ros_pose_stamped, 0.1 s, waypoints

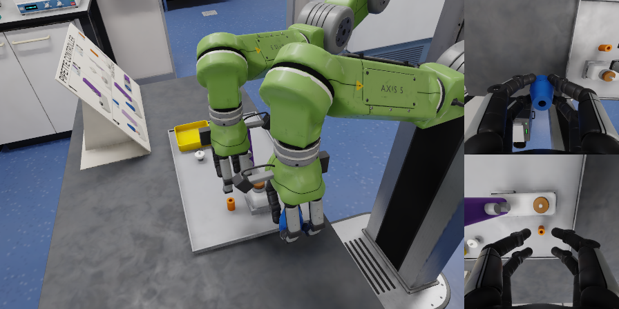R 524 59 99, 1 1 -100, 0 100 1, 32, tips 18 -24 147, 18 24 147, -18 24 147, -18 -24 147. L 467 229 135, 0 0 -100, 0 -100 0, 17, tips 18 16 146, 18 -16 145, -18 -15 145, -18 15 146. Base. Camera 622 532 570, -16 -75 -65, -96 27 -7
right_pose: {position: {x: 0.5235, y: 0.0587, z: 0.0991}, orientation: {x: 0.000, y: 1.000, z: 0.004, w: 0.007}}
right_gripper: {position: 0.0321}
right_thumb: {thumb_x: 0.0184, thumb_y: -0.0242, thumb_z: 0.1465}
right_index: {index_x: 0.0184, index_y: 0.0239, index_z: 0.1470}
right_middle: {middle_x: -0.0184, middle_y: 0.0242, middle_z: 0.1465}
right_ring: {ring_x: -0.0184, ring_y: -0.0242, ring_z: 0.1466}
left_pose: {position: {x: 0.4669, y: 0.2293, z: 0.1351}, orientation: {x: 1.000, y: 0.001, z: -0.002, w: 0.000}}
left_gripper: {position: 0.0166}
left_thumb: {thumb_x: 0.0184, thumb_y: 0.0163, thumb_z: 0.1455}
left_index: {index_x: 0.0184, index_y: -0.0163, index_z: 0.1452}
left_middle: {middle_x: -0.0184, middle_y: -0.0151, middle_z: 0.1451}
left_ring: {ring_x: -0.0184, ring_y: 0.0153, ring_z: 0.1456}
base: {forward: 0.0000, left: 0.0000, turn_left: 0.000}

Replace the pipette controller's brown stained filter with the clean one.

right_pose: {position: {x: 0.4900, y: 0.0578, z: 0.1071}, orientation: {x: 0.000, y: 1.000, z: 0.000, w: 0.000}}
right_gripper: {position: 0.0322}
right_thumb: {thumb_x: 0.0184, thumb_y: -0.0245, thumb_z: 0.1468}
right_index: {index_x: 0.0184, index_y: 0.0241, index_z: 0.1470}
right_middle: {middle_x: -0.0184, middle_y: 0.0239, middle_z: 0.1468}
right_ring: {ring_x: -0.0184, ring_y: -0.0239, ring_z: 0.1468}
left_pose: {position: {x: 0.4669, y: 0.2290, z: 0.1352}, orientation: {x: 1.000, y: 0.001, z: -0.001, w: -0.001}}
left_gripper: {position: 0.0012}
left_thumb: {thumb_x: 0.0176, thumb_y: 0.0077, thumb_z: 0.1425}
left_index: {index_x: 0.0194, index_y: -0.0043, index_z: 0.1403}
left_middle: {middle_x: -0.0174, middle_y: -0.0059, middle_z: 0.1423}
left_ring: {ring_x: -0.0174, ring_y: 0.0058, ring_z: 0.1423}
base: {forward: 0.0001, left: 0.0000, turn_left: 0.000}
